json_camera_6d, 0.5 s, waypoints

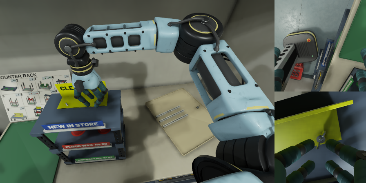R -161 32 472, 0 72 70, 99 11 -11, 15, tips 18 -16 131, 19 16 131, -19 16 131, -19 -16 131. L -488 365 276, 8 69 72, -38 -65 66, 112, tips 19 66 131, 19 -66 131, -19 -66 131, -19 66 131. Base. Head -32 44. Camera 1576, 0 -72 -70
{"right": {"position": [-0.161, 0.032, 0.472], "rotation": [0.150, -0.688, 0.710, 0.989, 0.107, -0.106], "gripper": 0.015, "thumb": [0.018, -0.016, 0.131], "index": [0.019, 0.016, 0.131], "middle": [-0.019, 0.016, 0.131], "ring": [-0.019, -0.016, 0.131]}, "left": {"position": [-0.488, 0.365, 0.276], "rotation": [-0.922, 0.326, -0.207, -0.378, -0.647, 0.662], "gripper": 0.112, "thumb": [0.019, 0.066, 0.131], "index": [0.019, -0.066, 0.131], "middle": [-0.019, -0.066, 0.131], "ring": [-0.019, 0.066, 0.131]}, "base": [0.000, 0.000, 0.000], "head": [-0.557, 0.770]}

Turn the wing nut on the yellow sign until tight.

{"right": {"position": [-0.140, 0.025, 0.479], "rotation": [-0.940, -0.266, 0.212, 0.340, -0.722, 0.603], "gripper": 0.015, "thumb": [0.019, -0.016, 0.132], "index": [0.019, 0.016, 0.131], "middle": [-0.019, 0.016, 0.131], "ring": [-0.019, -0.016, 0.131]}, "left": {"position": [-0.488, 0.365, 0.276], "rotation": [-0.922, 0.325, -0.208, -0.378, -0.647, 0.663], "gripper": 0.112, "thumb": [0.019, 0.066, 0.131], "index": [0.019, -0.066, 0.131], "middle": [-0.019, -0.067, 0.131], "ring": [-0.019, 0.066, 0.131]}, "base": [0.000, 0.000, 0.000], "head": [-0.557, 0.770]}
